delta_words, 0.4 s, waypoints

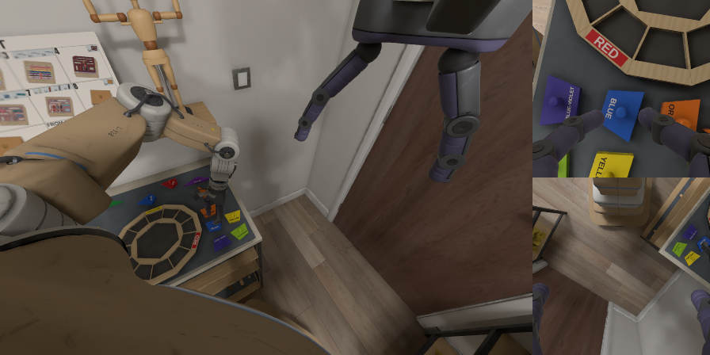R 110 121 163, 0 100 0, -88 0 48, 126, tips 0 -74 146, 0 74 147. L -202 581 353, -29 93 -25, -66 0 76, 31, tips 0 24 146, 0 -23 147. Base. Camera 651, 0 72 69, 100 0 0

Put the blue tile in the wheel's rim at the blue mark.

R right 0 tipaway 0 L down 15 near 2 tipright 1 close 8t500495500i500504500 B500500499
